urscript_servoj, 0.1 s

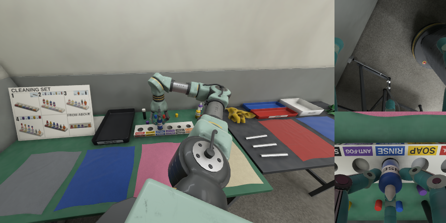R joints 105 101 -96 115 -131 122 156, 279 -541 82, 0 0 -100, 100 -6 0, 26, tips 0 -23 146, 21 12 146, -14 8 146. L joints 124 46 -112 82 -107 118 -97, 524 330 238, 0 0 -100, 0 -100 0, 142, tips 0 82 147, 71 -41 147, -71 -41 147. Torso joints 266. Base. Head -69 35. Camera 56 -83 518, 29 -76 -58, -93 -36 0
servoj([1.8339, 1.7589, -1.6833, 2.0151, -2.2928, 2.1368, 2.7205]) # right
rq_move(208) # right
set_thumb([0.000, -0.023, 0.146]) # right
set_index([0.021, 0.012, 0.146]) # right
set_middle([-0.014, 0.008, 0.146]) # right
servoj([2.1645, 0.7967, -1.9623, 1.4340, -1.8751, 2.0633, -1.6895]) # left
rq_move(0) # left
set_thumb([0.000, 0.082, 0.147]) # left
set_index([0.071, -0.041, 0.147]) # left
set_middle([-0.071, -0.041, 0.147]) # left
set_torso([0.266])
set_base([0.000, 0.000, 0.0000])
set_head([-1.2024, 0.6195])

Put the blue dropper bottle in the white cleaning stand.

servoj([1.8293, 1.7635, -1.7097, 2.0169, -2.2807, 2.0930, 2.7430]) # right
rq_move(235) # right
set_thumb([0.000, -0.015, 0.143]) # right
set_index([0.010, 0.005, 0.142]) # right
set_middle([-0.005, 0.003, 0.141]) # right
set_base([0.000, 0.000, 0.0002])
set_head([-1.2009, 0.6199])
